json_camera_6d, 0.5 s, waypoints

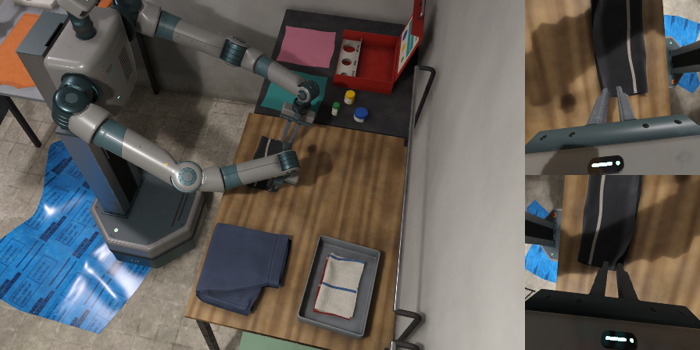R 41 35 1874, -17 30 94, 95 31 8, 20. L 99 -145 1989, -27 64 72, -95 -31 -8, 20. Base. Camera 2436, -2 -54 -84
{"right": {"position": [0.041, 0.035, 1.874], "rotation": [0.262, -0.904, 0.337, 0.949, 0.305, 0.079], "gripper": 0.020}, "left": {"position": [0.099, -0.145, 1.989], "rotation": [-0.171, 0.702, -0.692, -0.947, -0.311, -0.081], "gripper": 0.020}, "base": [0.000, 0.000, 0.000]}

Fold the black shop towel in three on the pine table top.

{"right": {"position": [0.057, 0.011, 1.830], "rotation": [0.243, -0.908, 0.342, 0.969, 0.243, -0.043], "gripper": 0.020}, "left": {"position": [0.113, -0.169, 1.944], "rotation": [-0.199, 0.694, -0.692, -0.970, -0.242, 0.036], "gripper": 0.020}, "base": [0.000, 0.000, 0.000]}
